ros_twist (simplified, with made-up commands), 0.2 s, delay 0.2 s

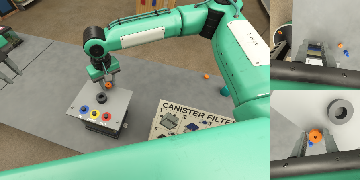R 465 37 199, -1 -1 -100, -38 93 0, 36. L 471 331 317, -1 0 -100, 88 -48 -1, 28. Base. Camera 125 -12 638, 55 -11 -83, -19 -98 0

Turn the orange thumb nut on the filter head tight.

right_twist: {linear: {x: -0.001, y: -0.001, z: 0.002}, angular: {x: 0.01, y: 0.00, z: 2.04}}
right_gripper: {position: 0.036}
left_twist: {linear: {x: 0.000, y: 0.000, z: 0.000}, angular: {x: 0.00, y: 0.00, z: 0.00}}
left_gripper: {position: 0.028}
cmd_vel: {linear: {x: 0.000, y: 0.000}, angular: {z: 0.00}}
